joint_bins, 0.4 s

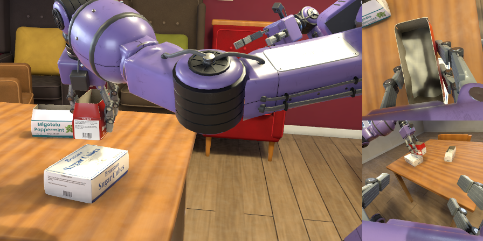R joints -7 40 73 133 -56 72 -17, 359 -364 257, 70 63 -33, 52 -77 -36, 128. L joints 102 46 -43 73 -93 89 -42, 721 14 135, 2 -42 -91, -100 -5 0, 64. Torso joints 297. Camera 440 863 398, 10 -95 -29, -99 -11 4

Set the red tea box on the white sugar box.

128 128 128 128 128 128 128 255 123 142 132 115 145 145 60 108 128
